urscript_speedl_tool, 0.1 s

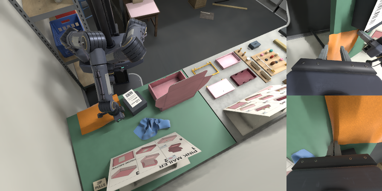R -165 915 316, 20 98 9, -41 0 91, 2. L -249 886 482, 0 78 -62, 35 -58 -73, 40. Base. Camera 1754, -3 89 45, 100 3 0

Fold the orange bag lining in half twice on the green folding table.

speedl(in_tool([0.000, 0.000, 0.000, 0.00, 0.00, 0.00]), a=5) # right
rq_move(255) # right
speedl(in_tool([0.030, -0.030, 0.024, -0.08, 0.07, 0.02]), a=5) # left
rq_move(129) # left
set_base([0.000, 0.000, 0.00])
